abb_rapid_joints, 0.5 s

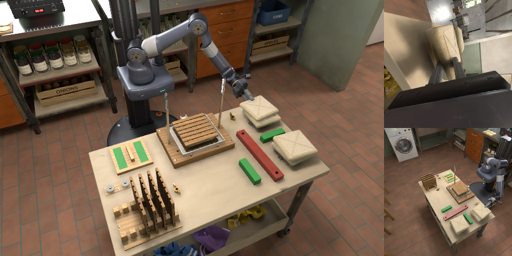R joints -64 68 74 72 -59 53, 500 481 72, 96 11 -24, 24 3 97, 27. Torso joints 413. Base. Camera 1467 -333 1055, -64 31 -70, 42 91 1
MoveAbsJ [-63.8,68.2,74.2,71.8,-59.4,53.3], vmax, fine, tool0;
g_MoveTo 26.9;
Set_torso [413.4];
Set_base [0.0,0.0,0.0];

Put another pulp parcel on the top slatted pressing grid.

MoveAbsJ [-63.8,66.3,74.3,73.6,-58.7,51.1], vmax, fine, tool0;
g_MoveTo 0.0;
Set_base [0.3,0.2,0.0];
